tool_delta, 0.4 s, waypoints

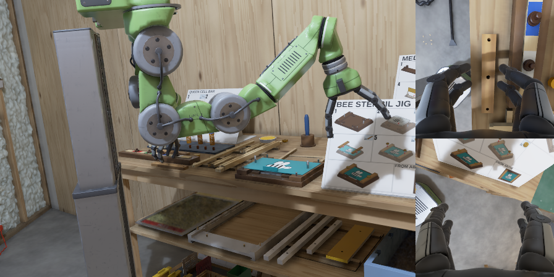R 374 215 1065, 34 94 6, 90 -30 -32, 126, tips 18 -74 147, 18 74 147, -18 74 147, -18 -74 147. L -224 411 1699, -21 96 17, 64 0 77, 50, tips 18 33 147, 18 -33 147, -18 -33 147, -18 33 147. Base. Camera 461, -2 20 98, 100 10 0

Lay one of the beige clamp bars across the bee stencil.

R500500500t500500500i500500500m500500500r500500500 L500497526500500499500t500500500i500500500m500500500r500500500 B500500500
